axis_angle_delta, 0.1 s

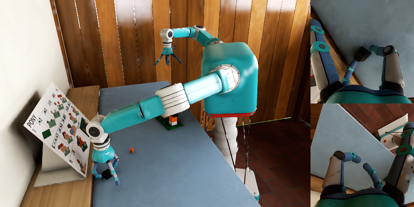R 396 -345 199, 1 0 -100, -29 96 0, 11, tips 0 -13 111, 96 0 108, 0 12 111, -92 0 112. L 500 574 21, 1 0 -100, -64 -76 0, 46, tips 0 30 123, 96 0 109, 0 -29 123, -96 0 109. Base. Camera 126 1216 651, 21 -88 -43, -98 -21 -5

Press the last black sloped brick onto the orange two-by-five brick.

right position: 0.0 0.0 0.0; gripper: 1.2; thumb: 0.0 0.0 0.0; index: 0.0 0.0 0.0; middle: 0.0 0.0 0.0; ring: -0.3 0.0 -0.3
left position: -0.1 0.1 -0.3; rotation: 0.46 -0.71 0.53 0.1; gripper: 4.5; thumb: 0.0 0.0 0.0; index: 0.1 0.0 0.0; middle: 0.0 0.0 0.0; ring: 0.0 0.0 0.0
base: 0.0 0.0 0.0
